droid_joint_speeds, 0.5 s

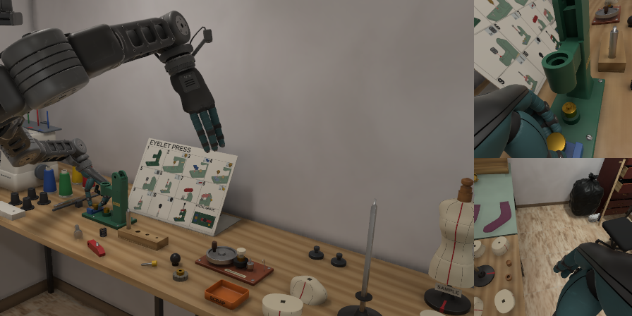R joints 121 11 -99 78 -85 97 -34, 578 12 526, 25 40 -88, 28 -90 -33, 96, tips 15 -12 123, 21 106 124, 4 106 125, -13 107 122. L joints -20 51 53 39 81 -81 -69, 171 774 47, -9 -29 -95, -99 -3 11, 22, tips 15 -28 124, 24 -64 125, 6 -65 125, -10 -43 56. Torso joints 416. Base. Camera 543 -1082 784, 8 96 -28, 100 -8 3

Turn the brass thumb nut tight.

[0.00, 0.00, 0.00, 0.00, 0.00, 0.00, 0.00, 0.00, 0.000, 0.000, 0.000, 0.000, 0.000, 0.000, 0.000, 0.000, 0.000, 0.000, 0.000, 0.000, -0.32, -0.66, 0.38, 1.10, -0.54, 0.63, 1.70, 0.71, 0.000, 0.013, 0.002, 0.001, -0.010, 0.001, 0.000, -0.008, 0.001, 0.000, 0.001, 0.002, -0.002, 0.000, 0.000, 0.000]
